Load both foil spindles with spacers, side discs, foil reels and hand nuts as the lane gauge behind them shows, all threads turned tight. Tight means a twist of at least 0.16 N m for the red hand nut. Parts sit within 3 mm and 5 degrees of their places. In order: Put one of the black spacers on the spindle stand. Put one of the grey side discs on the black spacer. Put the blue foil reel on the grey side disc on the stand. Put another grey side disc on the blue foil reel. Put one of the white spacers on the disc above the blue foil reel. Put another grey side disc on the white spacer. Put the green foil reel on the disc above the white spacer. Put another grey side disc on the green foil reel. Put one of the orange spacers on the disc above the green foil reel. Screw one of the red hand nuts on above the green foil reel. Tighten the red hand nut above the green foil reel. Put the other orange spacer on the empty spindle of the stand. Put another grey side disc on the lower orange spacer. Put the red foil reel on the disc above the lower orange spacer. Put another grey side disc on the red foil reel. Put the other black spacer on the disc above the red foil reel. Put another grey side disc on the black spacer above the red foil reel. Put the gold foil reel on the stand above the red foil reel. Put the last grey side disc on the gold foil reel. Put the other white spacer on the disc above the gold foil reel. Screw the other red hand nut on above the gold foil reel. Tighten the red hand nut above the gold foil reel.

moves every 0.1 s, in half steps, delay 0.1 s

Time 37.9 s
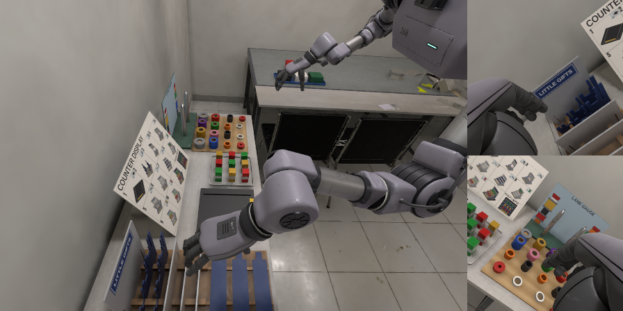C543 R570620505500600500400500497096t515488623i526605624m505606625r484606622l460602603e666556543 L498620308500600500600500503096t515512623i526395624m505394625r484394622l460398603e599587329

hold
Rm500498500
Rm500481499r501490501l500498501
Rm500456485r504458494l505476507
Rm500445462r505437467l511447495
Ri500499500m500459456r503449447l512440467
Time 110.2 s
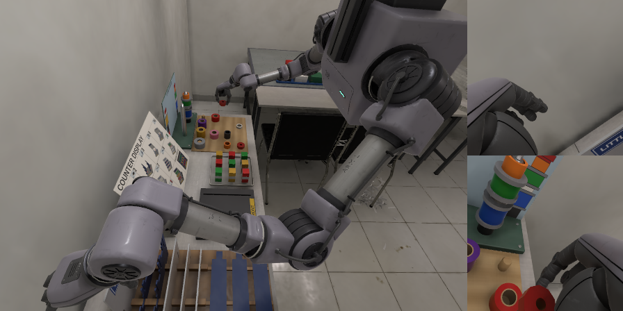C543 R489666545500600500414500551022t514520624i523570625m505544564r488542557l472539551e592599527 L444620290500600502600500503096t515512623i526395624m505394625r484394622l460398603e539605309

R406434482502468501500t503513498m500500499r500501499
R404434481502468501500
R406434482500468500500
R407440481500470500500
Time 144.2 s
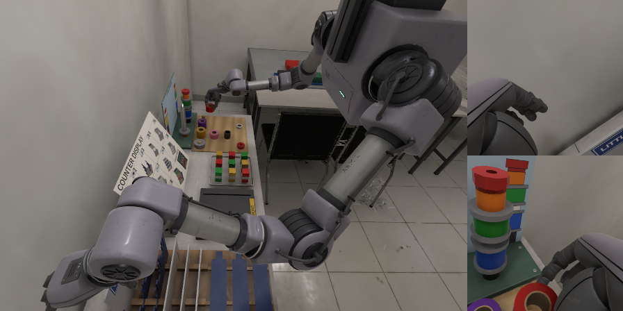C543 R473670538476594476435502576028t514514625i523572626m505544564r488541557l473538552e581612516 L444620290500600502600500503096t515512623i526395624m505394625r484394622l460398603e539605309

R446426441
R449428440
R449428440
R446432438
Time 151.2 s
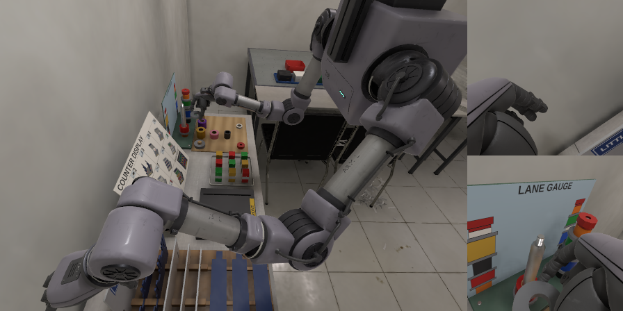C543 R461651490473594478444503583034t514512624i523578625m505544563r488542556l472540551e566630471 L444620290500600502600500503096t515512623i526395624m505394625r484394622l460398603e539605309

R419478564500486500500
R438498552500490500500
R456504537
R478506517
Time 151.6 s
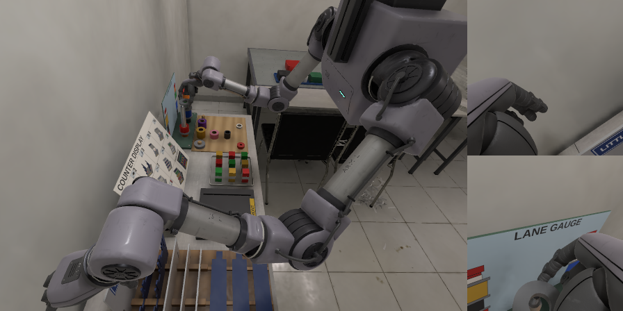C543 R446644502476594476435503576034t515512624i523578625m505545562r488542556l472540551e552623484 L443620290499600502600500503096t515512623i526395624m505394625r484394622l460398603e539605309

hold
hold
hold
hold
R499516497
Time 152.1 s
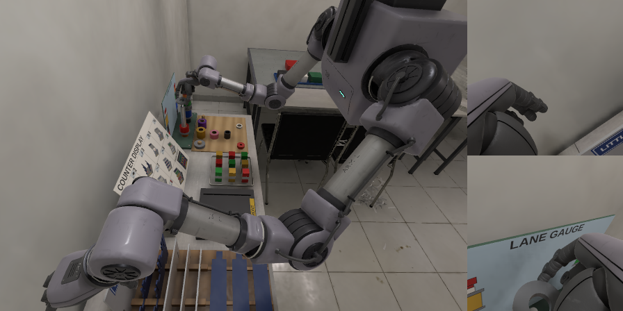C543 R443645504475594476435503576034t515512624i523578625m505545562r488542556l472540551e550622485 L444620290499600502600500503096t515512623i526395624m505394625r484394622l460398603e539605309

R497534494
R499552495
R499566497
R500586500
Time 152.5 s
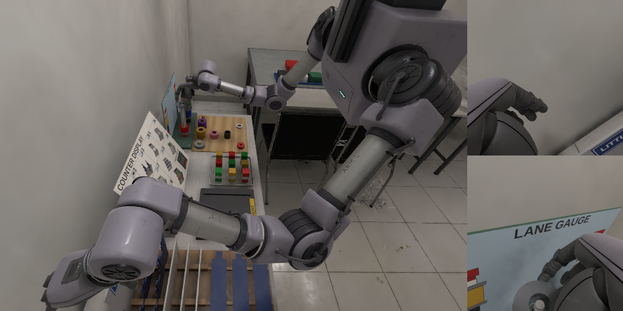C543 R443651503476594476435503576034t515512624i523578625m505545562r488542556l472540551e550623483 L443620290499600502600500503096t515512623i526395624m505394625r484394622l460398603e539605309

R500598500
R500600500
R500590500
R500564500
